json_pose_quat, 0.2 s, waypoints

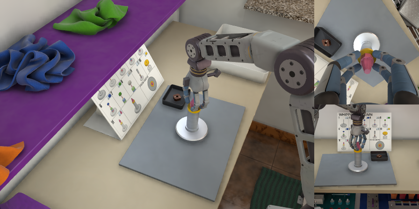R 690 -404 1016, -1 1 -100, -54 84 1, 27, tips 19 -21 147, 18 22 147, -18 22 147, -18 -21 147. Base. Camera 669 422 1821, 14 -69 -71, -98 -19 -1
{"arm": {"position": [0.690, -0.404, 1.016], "rotation": [0.002, 0.282, -0.959, -0.005], "gripper": 0.027, "thumb": [0.019, -0.021, 0.147], "index": [0.018, 0.022, 0.147], "middle": [-0.018, 0.022, 0.147], "ring": [-0.018, -0.021, 0.147]}, "base": [0.000, 0.000, 0.000]}

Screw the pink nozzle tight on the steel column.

{"arm": {"rotation": [0.002, 0.274, -0.962, -0.005], "gripper": 0.022, "thumb": [0.019, -0.016, 0.147], "index": [0.018, 0.019, 0.147], "middle": [-0.018, 0.018, 0.147], "ring": [-0.018, -0.018, 0.147]}}
